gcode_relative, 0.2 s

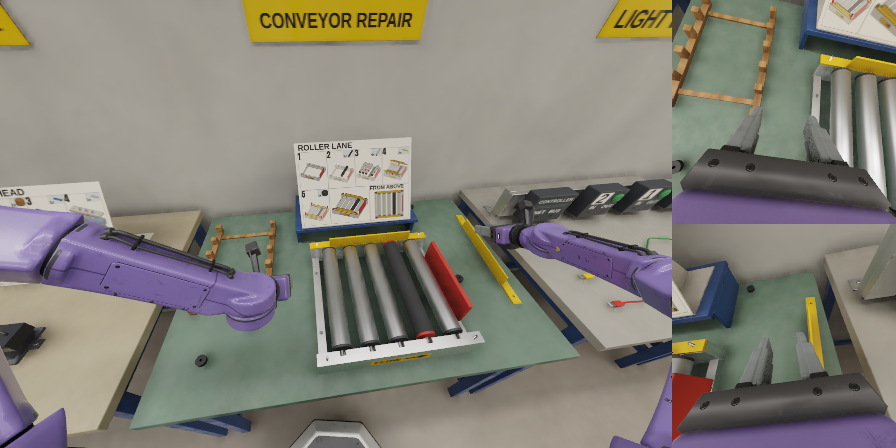R 707 -491 135, 79 18 -58, 22 -97 0, 35. L 442 170 177, 64 9 -76, 15 -99 0, 59. Base. Camera 132 3 683, 72 3 -69, 4 -100 0

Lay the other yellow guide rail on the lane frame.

T1 G91 G1 X4.4 Y-22.6 Z-0.8 A0.2 B-0.2 C-3.8 S34.7
